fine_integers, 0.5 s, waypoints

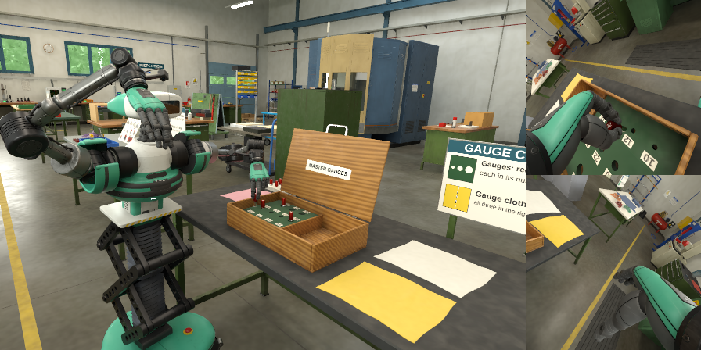R 470 -210 441, 0 0 -100, 100 0 0, 96, tips 15 -12 123, 21 106 124, 4 106 125, -13 107 122, -28 104 102. L 366 288 151, 0 0 -100, -78 62 0, 6, tips 15 -33 124, 23 -51 124, 5 -59 125, -10 -43 56, -22 -42 51. Base. Camera 1242 -667 573, -64 73 -25, 75 66 3
47039,-21049,44076,-22211,-22209,15,9600,1493,-1202,12307,2112,10563,12425,394,10632,12533,-1255,10667,12163,-2815,10435,10223,36627,28835,15116,13605,-28303,-39,632,1508,-3322,12352,2301,-5057,12393,514,-5850,12537,-1004,-4262,5573,-2181,-4154,5096,0,0,0

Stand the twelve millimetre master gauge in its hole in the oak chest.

46981,-21021,44109,-22210,-22210,6,9600,1492,-1200,12307,2112,10562,12425,393,10631,12533,-1256,10666,12164,-2816,10434,10224,36818,28476,11413,13479,-28379,17,0,1258,-4371,12052,2276,-4929,12359,513,-4618,11919,-1000,-4268,5551,-2143,-4152,5097,-15,-3,-1
